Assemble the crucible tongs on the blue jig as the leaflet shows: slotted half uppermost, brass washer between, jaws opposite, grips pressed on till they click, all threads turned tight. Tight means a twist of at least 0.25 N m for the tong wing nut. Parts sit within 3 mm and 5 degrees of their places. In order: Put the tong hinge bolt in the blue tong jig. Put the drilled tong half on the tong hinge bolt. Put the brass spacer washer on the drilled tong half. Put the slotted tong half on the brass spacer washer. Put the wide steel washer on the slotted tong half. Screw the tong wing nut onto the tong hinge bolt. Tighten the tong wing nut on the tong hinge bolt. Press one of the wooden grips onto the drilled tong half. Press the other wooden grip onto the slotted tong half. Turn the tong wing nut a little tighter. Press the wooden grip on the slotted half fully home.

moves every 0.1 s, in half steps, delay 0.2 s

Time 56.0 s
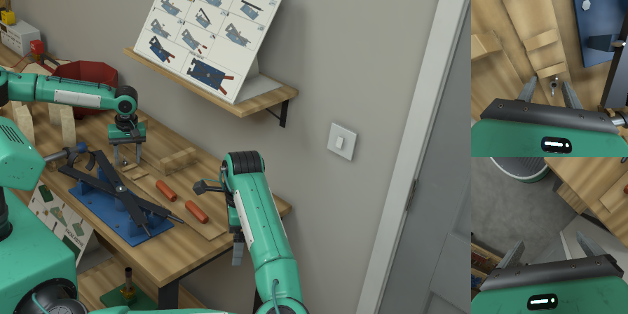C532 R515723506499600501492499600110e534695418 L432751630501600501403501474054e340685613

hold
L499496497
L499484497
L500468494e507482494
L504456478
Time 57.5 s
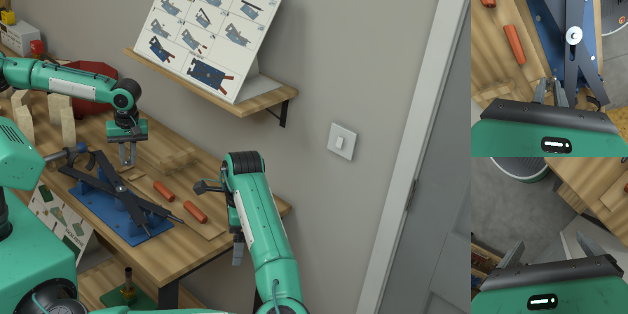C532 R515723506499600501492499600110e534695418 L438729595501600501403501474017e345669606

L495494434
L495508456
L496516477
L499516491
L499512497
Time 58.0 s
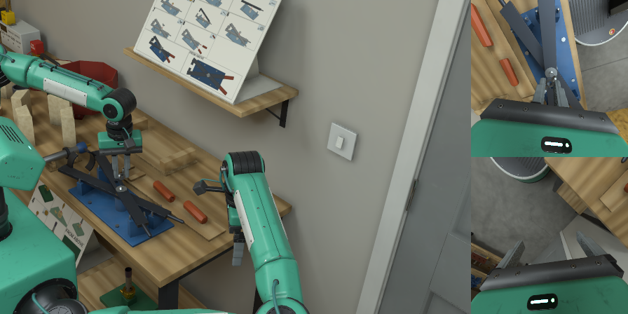C532 R515723505499600501492499600110e534695418 L437727574501600501403501474017e348663603

L498508499
L498506499
hold
L498502499
hold
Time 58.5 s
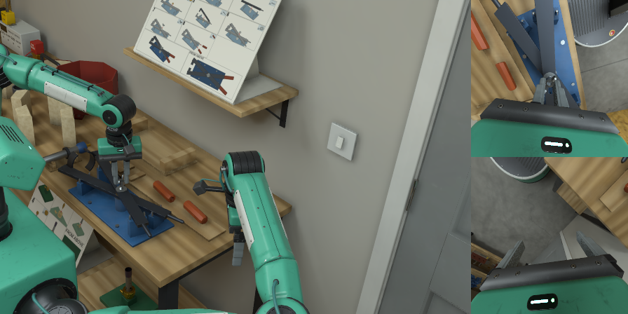C532 R515723506499600501492499600110e534695418 L437730573501600500403501474017e349664604

hold
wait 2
L497500501
L496502500
L496506500
L498508499
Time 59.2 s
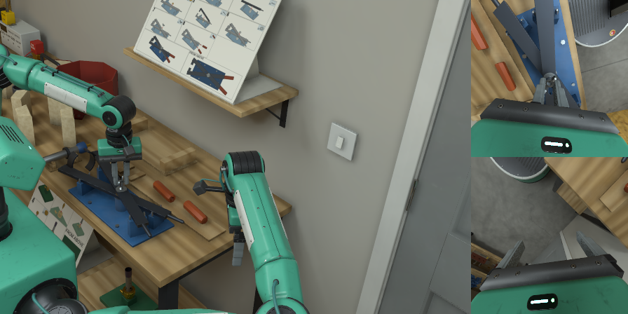C532 R515723506499600501492499600110e534695418 L437731573501600500403501474017e349665604

L498510499
L498506499
hold
hold
L499494497504500500500
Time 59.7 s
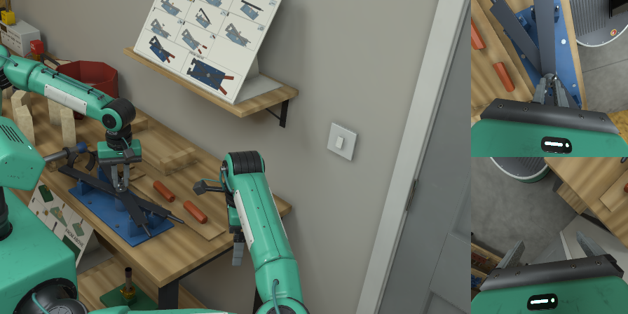C532 R515723506499600501492499600110e534695418 L437733574501600501403501474017e349665604

L497490497508500501500e507482488
L499488497
L499488497
hold
L496496499500500500490
hold
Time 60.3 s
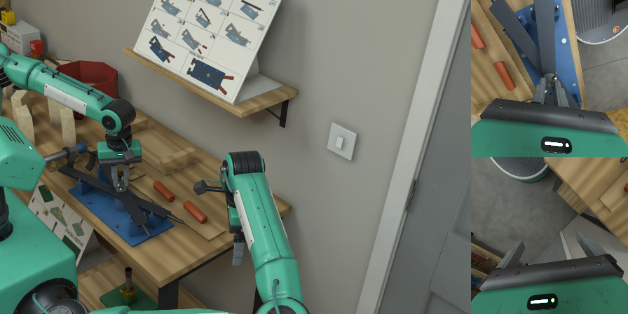C532 R515723506499600501492499600110e534695418 L437732573501600504403502474017e350663603

hold
hold
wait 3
L500498500498500499500
L499500502496500499500
L497504501
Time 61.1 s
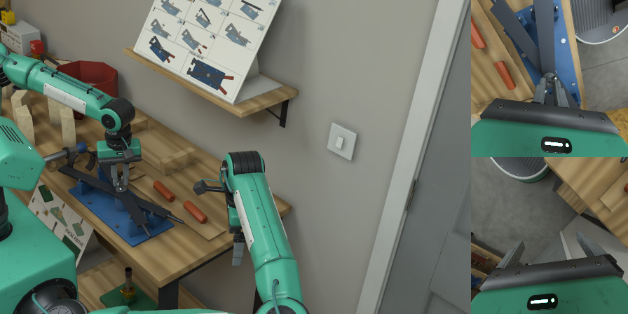C532 R515723506499600501492499600110e534695418 L437732573501600504403502474017e350663602

L496506499
L499506497
L498504499
L498498499
hold
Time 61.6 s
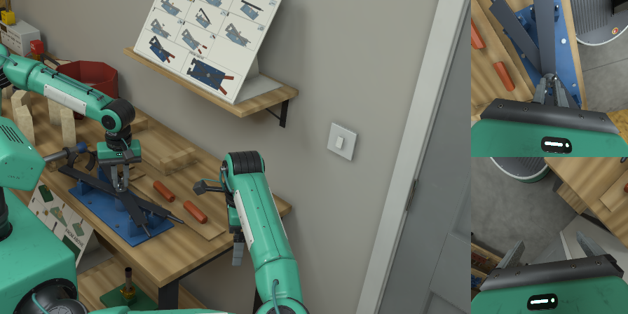C532 R515723506499600501492499600110e534695418 L437733574501600503403502474017e349664603

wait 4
L500498500500536500500
L500498500500574500500
L501498498498598499500e501532520
L501498498499610497500
L501498498501618498500e504534518
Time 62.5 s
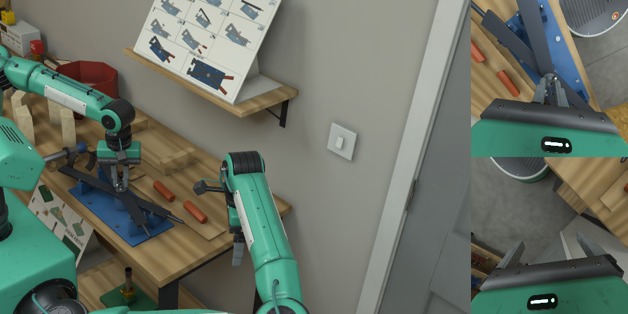C532 R515723506499600501492499600110e534695418 L437733574501600502400501501017e350667605

L501498498500618500500
L499498497500618500500e507532515
L499498497500616500500
L499498497500618500500e508530514
L499498497500618500500
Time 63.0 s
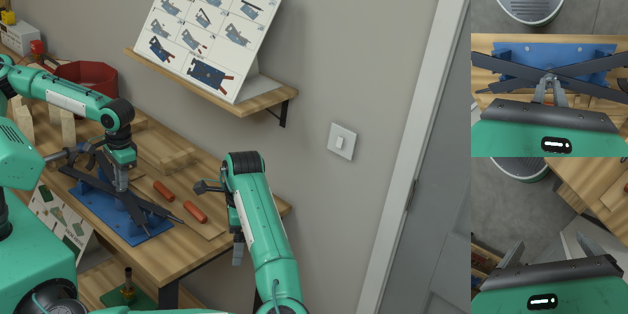C532 R515723506499600501492499600110e534695418 L438733573503600500452502588017e350676610

L497498497503618499500e511526511
L497498497503618499500
L496498499500616500500e512526509
L496498499500618500500
L496498499503618499500e512522507
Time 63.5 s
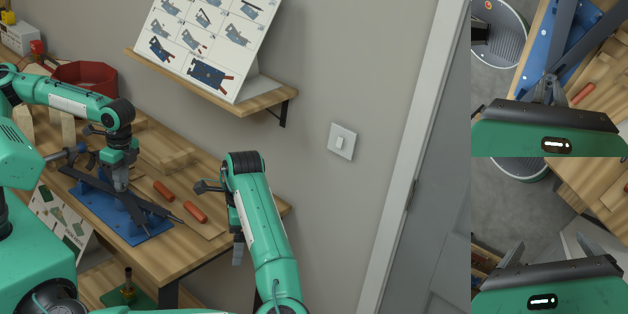C532 R515723506499600501492499600110e534695418 L438733573502600498557500582017e352684613

L496498499503618499500
L496498499502616501500e512520507
L496498500500616500500
L497498501500618500500e511522506
L497498501501618498500
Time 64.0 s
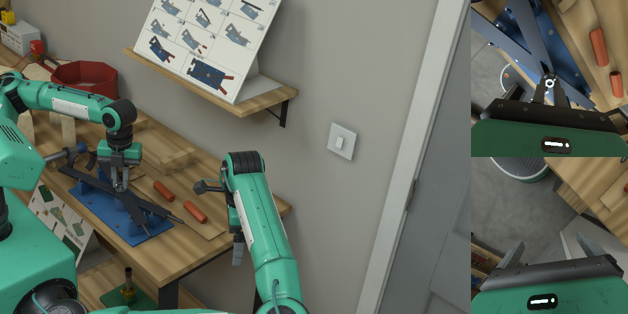C532 R515723506499600501492499600110e534695418 L437733572499600498599500487017e355690615

L497498501503618499500
L497498501503616499500e511520504
L499498502500606500500
L499498502500590500539
L500498500501552498500e502506501
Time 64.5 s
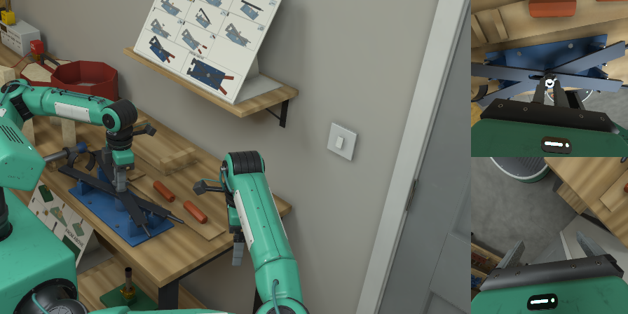C532 R515723506499600501492499600110e534695418 L436733573498600500534501406017e357696617

L498500499501518498500
hold
L498498499500494500500
L499498497500468500500
L499498497501438498500
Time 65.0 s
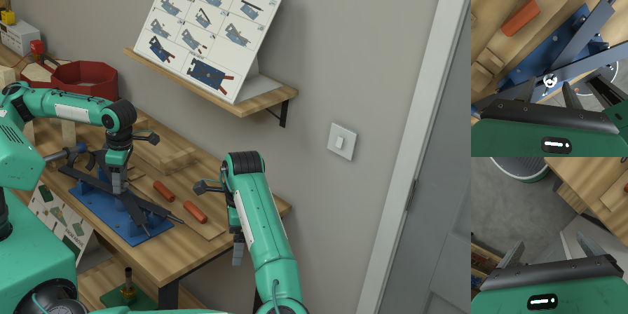C532 R515723506499600501492499600110e534695418 L436733573499600501492501400056e358698617

L498498499501414498500e495484496
L498498499501402498500
L498498499501396498500
L498500499501396498500e496480494
L499500497501396498500
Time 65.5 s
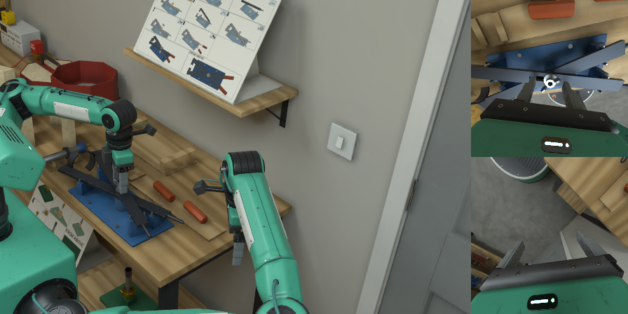C532 R515723506499600501492499600110e534695418 L437733573499600501550501413056e356695617

L499498497501396498500
L500498500501396498500e496480494
L500498500501396498500
L498498499500398500500e496478492
L498498499500396500500
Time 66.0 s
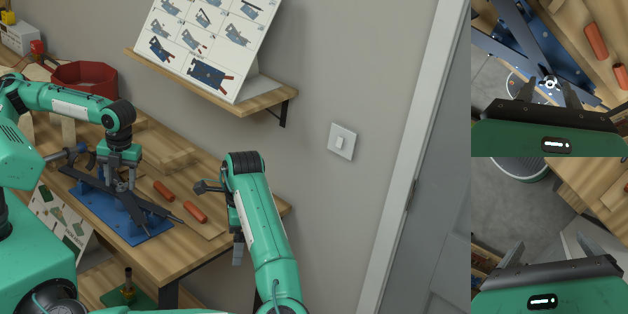C532 R515723506499600501492499600110e534695418 L437733573500600500600500493056e354690615

L498498499501396498500
L499498497501398498500e496480494
L499498497499408497500
L500498500498422499460e496482492
L500500500500454500460
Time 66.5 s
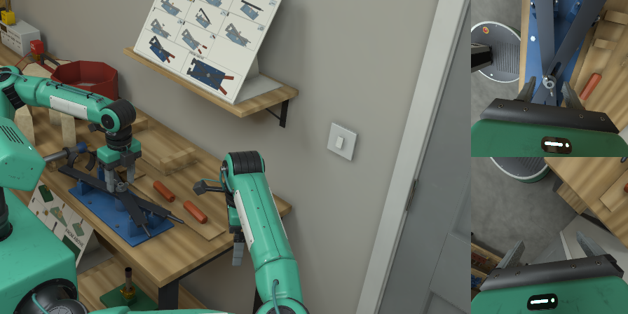C532 R515723506499600501492499600110e534695418 L437733573501600501563499578056e353684613

L498498499500484500460
hold
hold
hold
hold
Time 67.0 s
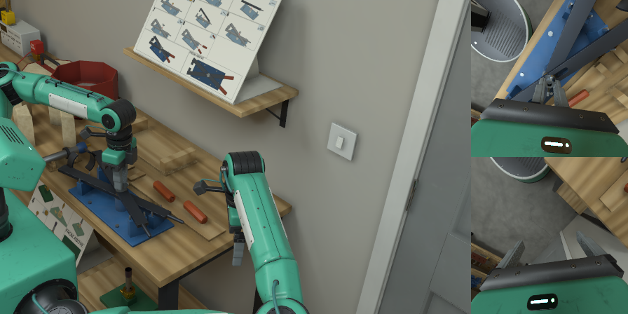C532 R515723506499600501492499600110e534695418 L437733573501600500531500595018e352681612

hold
L498498499500534500500
L498498499500572500500
L498498499500594500500e510520508
L498498499500604500500
L498498499500610500500e510524508
L498498499500612500500
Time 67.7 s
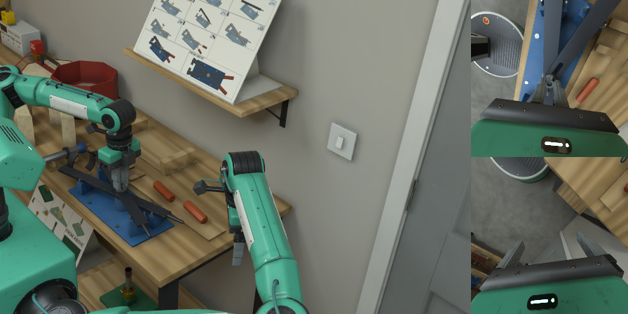C532 R515723506499600501492499600110e534695418 L437734573501600500569500573018e353685614

L498498499502612501500e511522506
L498498499502612501500
L498498499500610500500e509520505
L499498502500612500500
L499498502500612500500e509520505
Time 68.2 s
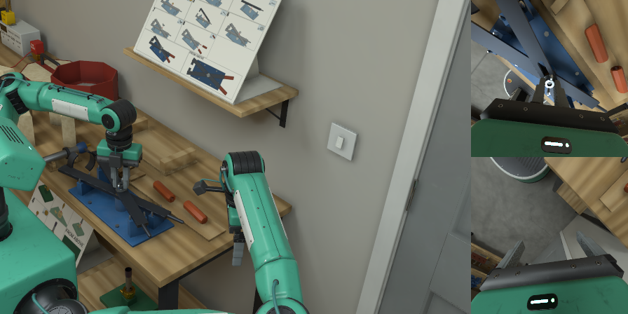C532 R515723506499600501492499600110e534695418 L437734573500600500597500477018e355691616

L500498500502612501500
L500498500502612501500
L500498500500610500500e509520503
L500500500500600500500
L498500499501584498538
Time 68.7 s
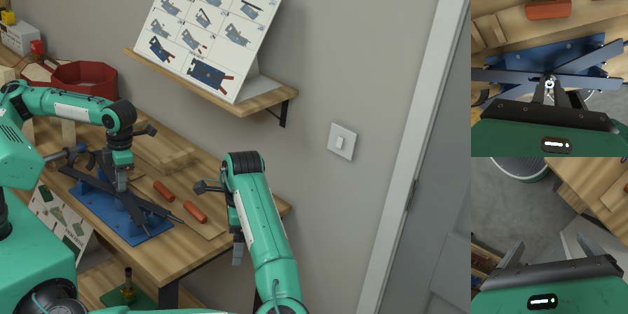C532 R515723506499600501492499600110e534695418 L437734573500600500529500404018e357697617

L500498500500550500500
L500498500500518500500
hold
L496500499502494501500
L496500499502464501500e496488499
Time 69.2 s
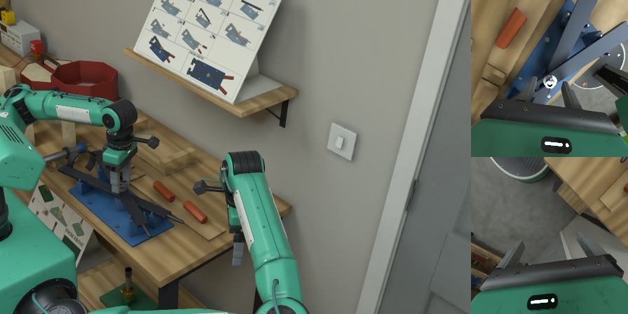C532 R515723506499600501492499600110e534695418 L437734573500600500469500405056e358700618

L498498499501428498500
L498496499501402498500
L498498499501388498500e493482497
L498498499501382498500
L499498497501382498500e491474495
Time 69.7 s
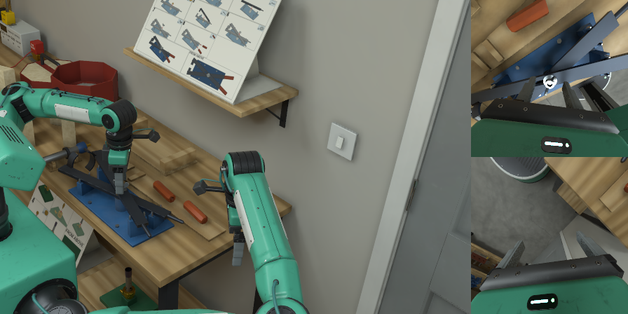C532 R515723506499600501492499600110e534695418 L437734573500600501516501401056e357698617

L498498499500382500500
L498498499500382500500e494476493
L498498499501382498500
L499498497501382498500e494476493
L498498499500382500500
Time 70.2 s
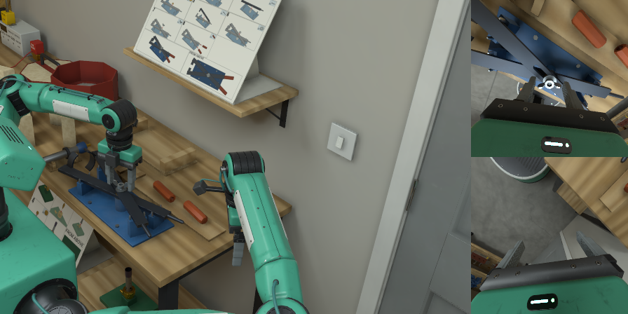C532 R515723506499600501492499600110e534695418 L437734573500600500595500469056e355691616

L498498499500382500500e496476492
L498498499500380500500
L499498497501384498500e495476492
L498498499501394498500
L498498499500412500460
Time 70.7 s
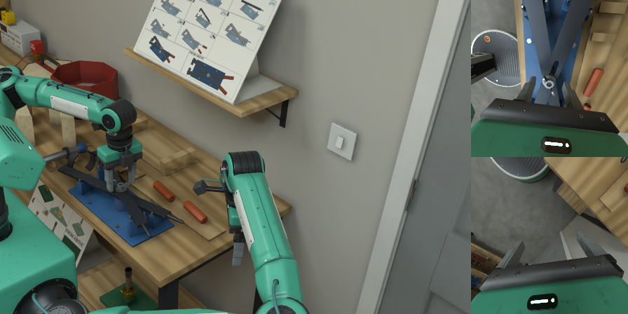C532 R515723506499600501492499600110e534695418 L437734573500600500570500571056e353685614

L498498499500448500460e500488496
L498498499500480500460
L499498497500498500475
L498500499
hold
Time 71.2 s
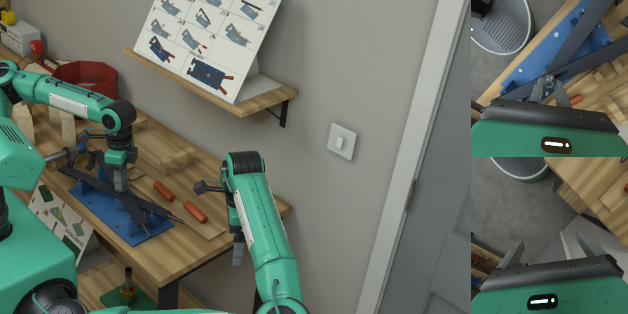C532 R515723506499600501492499600110e534695418 L437733573500600500514499599018e352680612

hold
hold
L498500499498536499500
L500500500500574500500
L500498500500598500500e505520508
L500500500500608500500
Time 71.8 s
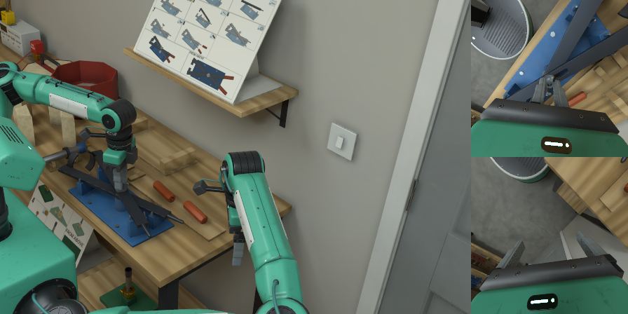C532 R515723506499600501492499600110e534695418 L437733573501600500532499595018e352681612

L498500499501614498500e505524508
L498500499501616498500
L498500499500616500500
L500498500500616500500e508526507
L500498500500614500500
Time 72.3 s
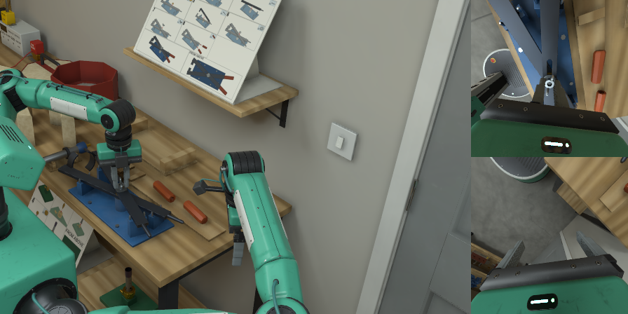C532 R515723506499600501492499600110e534695418 L437734573501600500598499522018e353688615

L498500499501614498500e507522505
L498500499501614498500
L500498500501616498500e509522505
L500498500500616500500
L498500499503614499500e509520503
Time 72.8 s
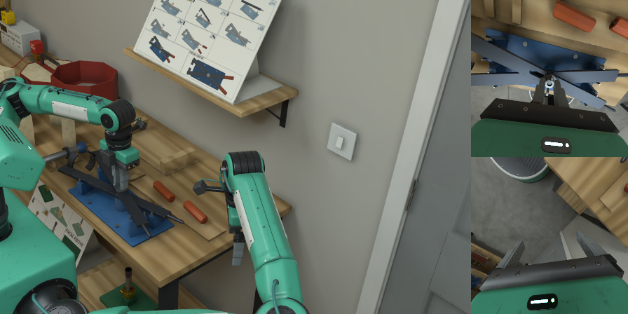C532 R515723506499600501492499600110e534695418 L437734573502600499566498425018e355694616

L498500499503604499500
L500498500500586500538
L500498500500550500500
L498500499500518500500
hold
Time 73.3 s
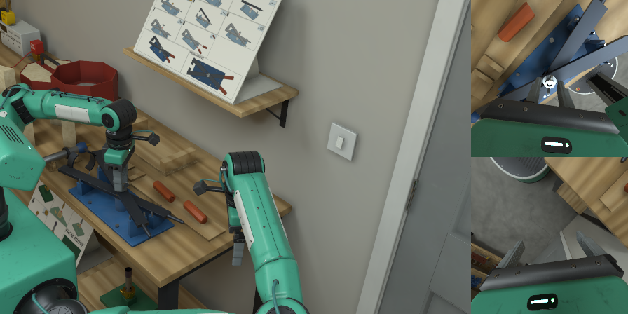C532 R515723506499600501492499600110e534695418 L437734573501600499480499402043e357700618

L496498499500494500500
L498498499500464500500e496490499
L498498499500430500500
L499498497500404500500e495480496
L499500497500392500500
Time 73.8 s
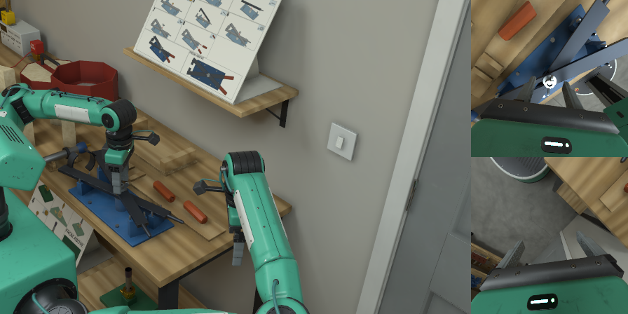C532 R515723506499600501492499600110e534695418 L437734573501600499495499400056e357699618

L498498499502386501500e495480496
L498498499499384502500
L498498499500384500500e494476493
L498498499500384500500
L498498499500386500500e494476493
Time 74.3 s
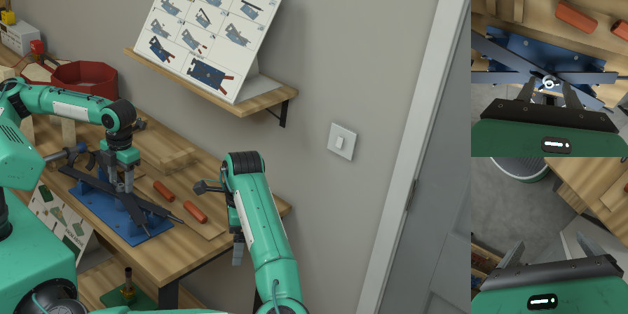C532 R515723506499600501492499600110e534695418 L437734573501600499583499444056e355694616

L498498499499384502500
L498498499499386502500e496474492
L498498499500384500500
L498498499500384500500
L496500499500388500500e497476490
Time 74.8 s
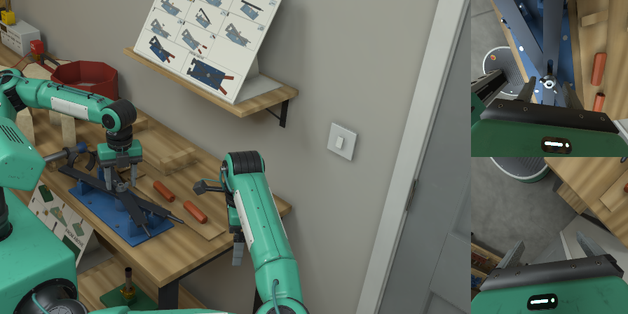C532 R515723506499600501492499600110e534695418 L437734573501600499589500546056e354687614

L498498499500398500500
L499498497500414500460
L499498497500450500460
L498498499500482500465
hold
